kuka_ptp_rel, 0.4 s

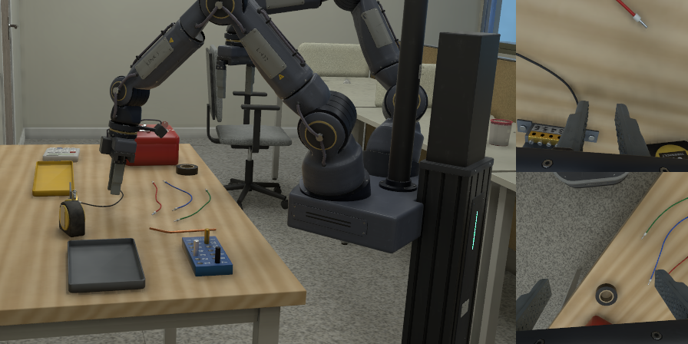R joints -26 37 17 79 -26 80 49, 445 24 1053, 0 0 -100, 0 100 0, 110. L joints 16 33 -10 93 -28 41 51, 482 424 861, 8 13 -99, -83 56 0, 28. Torso joints 495. Camera -678 1530 1309, 55 -80 -24, -82 -58 5

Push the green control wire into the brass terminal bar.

R: PTP_REL {A1 0.00, A2 0.04, A3 -0.01, A4 -0.05, A5 0.00, A6 0.01, A7 -0.02}
L: PTP_REL {A1 -3.50, A2 -8.38, A3 -3.82, A4 14.36, A5 5.98, A6 -0.89, A7 16.57}
